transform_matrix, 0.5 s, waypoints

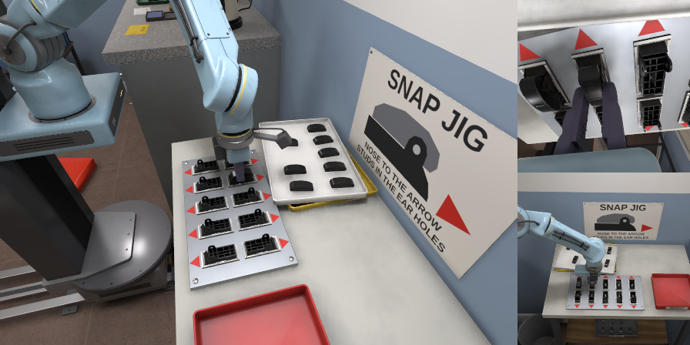R 485 -374 38, 2 1 -100, 1 -100 -1, 16. Camera 431 -810 442, 16 72 -68, 97 -23 -2
matrix: 1.000 0.006 0.022 0.485 0.006 -1.000 0.012 -0.374 0.022 -0.012 -1.000 0.038; gripper: 0.016

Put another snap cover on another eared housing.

matrix: 1.000 0.004 0.023 0.486 0.004 -1.000 0.009 -0.374 0.023 -0.009 -1.000 0.038; gripper: 0.027
